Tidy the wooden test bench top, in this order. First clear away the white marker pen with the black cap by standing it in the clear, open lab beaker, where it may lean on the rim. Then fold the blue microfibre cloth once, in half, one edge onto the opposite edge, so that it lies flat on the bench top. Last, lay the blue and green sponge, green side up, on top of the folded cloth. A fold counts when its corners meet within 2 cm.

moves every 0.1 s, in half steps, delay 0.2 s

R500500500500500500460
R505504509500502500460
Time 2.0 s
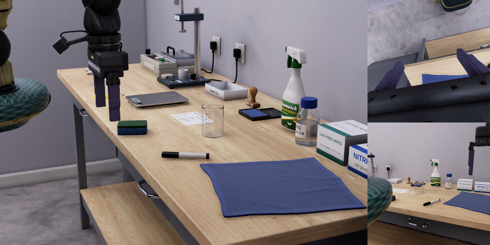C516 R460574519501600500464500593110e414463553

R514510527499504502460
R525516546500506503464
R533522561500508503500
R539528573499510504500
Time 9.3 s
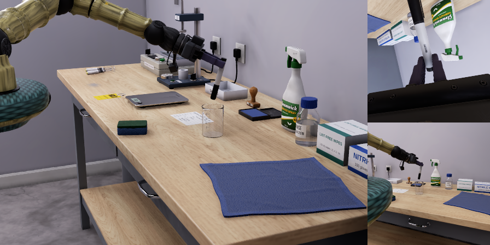C516 R531577664590542486516500599016e405526671

R498522499
R496540499
R496556499
R494568501502500501500
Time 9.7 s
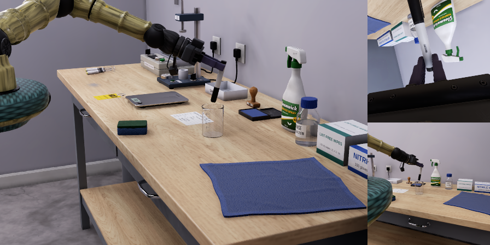C516 R531582664590542486516500599016e405530672

R492578501
R490574502
R490562502
R488542498
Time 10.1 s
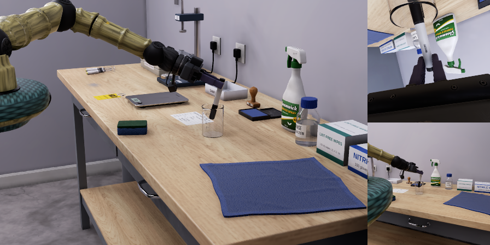C516 R530598664590542486516500599016e405542674

R493528499
R497518503
R499508504
hold
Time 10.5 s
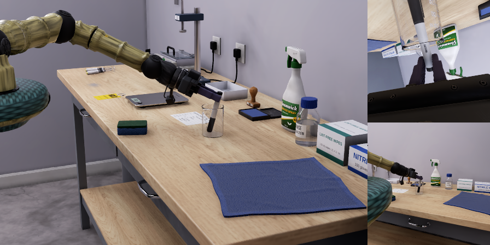C516 R528605664590542486516499599016e404549674

hold
hold
hold
hold
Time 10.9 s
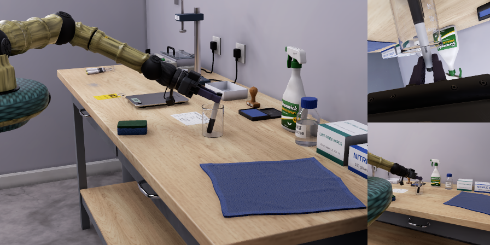C516 R528605665590542486516500599016e404549675

R497496495
R498498493
hold
R503500497
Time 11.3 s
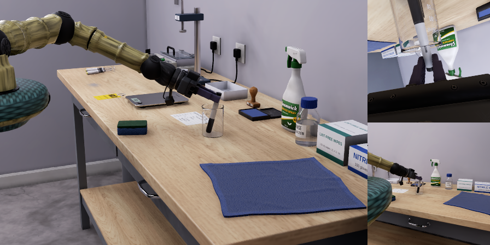C516 R527605665590542486515499599016e403549675

hold
R501498498500500500535
hold
hold
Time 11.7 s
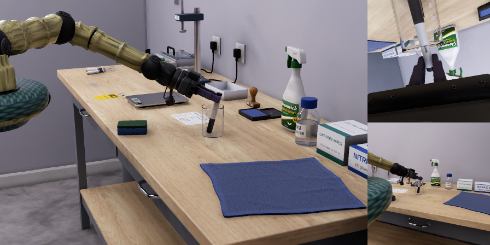C516 R528605664590542486516500599017e404549675

hold
R496496502
R490480502
R486460501
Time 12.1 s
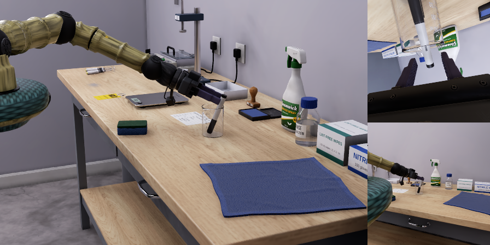C516 R528605664590542486516500599051e404549675

R483446496505504507500
R481446485509510518500
R491472454511514524500
R498502423513516529500
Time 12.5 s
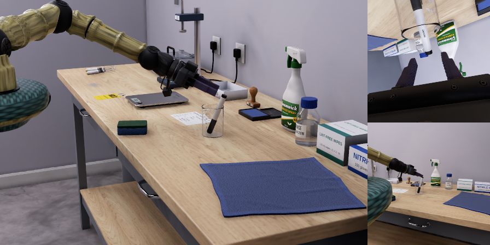C516 R524595663587548485519497598051e403534674

R502520412516516528500
R507526415517516529500
R507530418516516531500
R506530420515518533500
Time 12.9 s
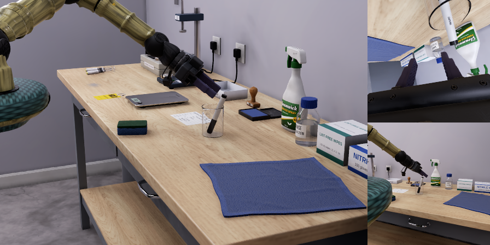C516 R525598646573566481531492595051e419514661

R506530417516518531500
R506532417516516531500
R505532414516516531500
R503530414516516531500
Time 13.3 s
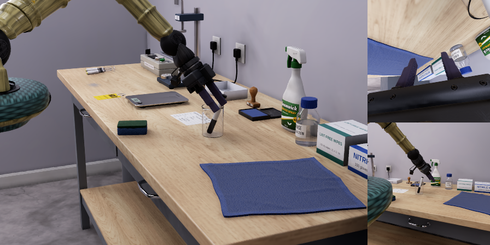C516 R526605629553583482545490589051e438503642

R507534415516518531500
R508536417514518530500
R508536414514518530500
R507536415516516531500
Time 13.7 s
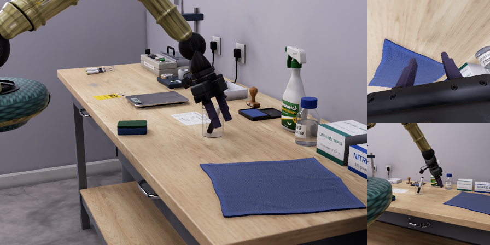C516 R528612611531594487557492582051e453503621

R506540420516516531500
R505542424516516528500
R503546443514514524500
R502548460510510519500
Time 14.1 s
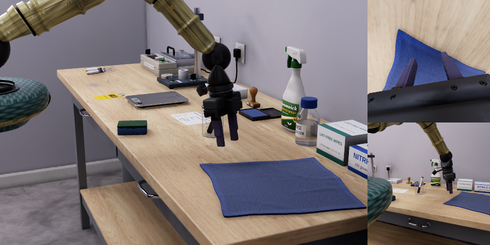C516 R529620594509600496568497573051e465511601

R501548480
R499542494
R499530502500500500500
R499520502
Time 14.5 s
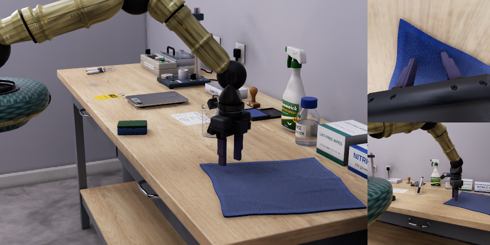C516 R530630588500600500571500570051e471521594

R500510500
hold
hold
R490502510
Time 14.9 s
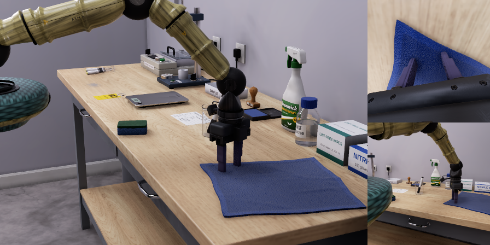C516 R530632588500600500572500570050e471523594

R478502521
R464502538
R454502547
R450502549
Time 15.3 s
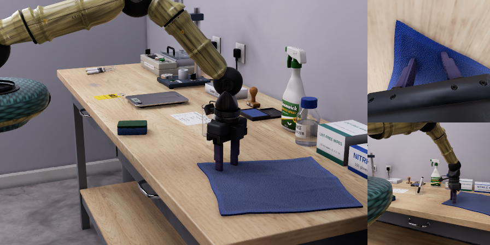C516 R526632592500600500572500570050e470520597

R448502551
R448502551
R450502549
R457502543
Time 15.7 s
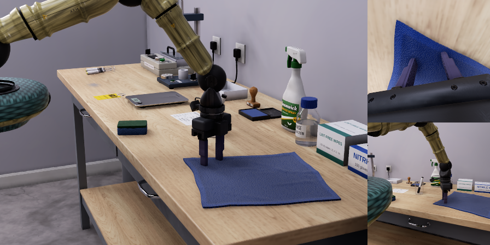C516 R516632603500600500571500570050e466514604

R465498533
R479482519
R491462505500496500500
R498446483500486500500
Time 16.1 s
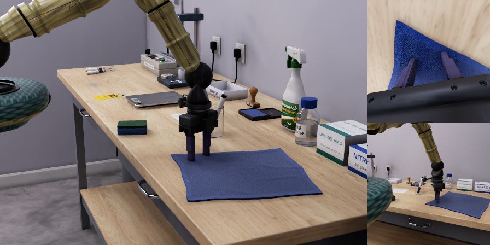C516 R509631610500600500571500570051e463510609

R496446463500476500500
R495460434500468500500
R492476411502464501500
R491484400500464503500
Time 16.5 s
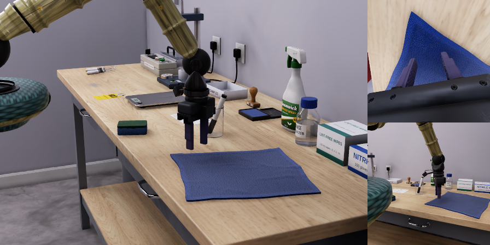C516 R508621602501600500559500581051e460501603

R491488400500462500500
R490490402500462500500
R490492399500462500500
R491492397500462500500
